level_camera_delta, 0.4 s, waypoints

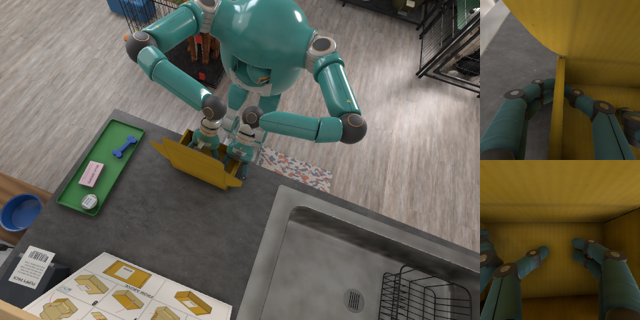R -78 807 335, -22 91 -34, -93 -8 37, 35, tips 0 -26 145, 12 26 147, -12 26 147. L 26 806 265, -29 64 -71, -93 -1 37, 7, tips 0 11 144, 12 -13 146, -12 -14 146. Base. Camera 829, 7 92 39, 100 -8 0

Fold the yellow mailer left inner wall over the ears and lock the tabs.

R499510501502500501503t500496501i500500500m500498500 L502453496523500491514t500510500i500494500m500494500 B500500500
